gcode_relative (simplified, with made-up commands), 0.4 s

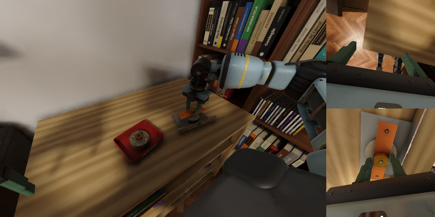R 501 -430 62, 1 0 -100, -98 -22 -1, 42. L 441 193 159, 0 0 -100, 0 -100 0, 110. Base. Head -35 40. Camera 213 -49 443, 63 -44 -64, -57 -82 0

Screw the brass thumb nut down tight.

T1 G91 G1 X0.0 Y0.0 Z0.0 A-0.2 B-0.2 C30.1 S41.7
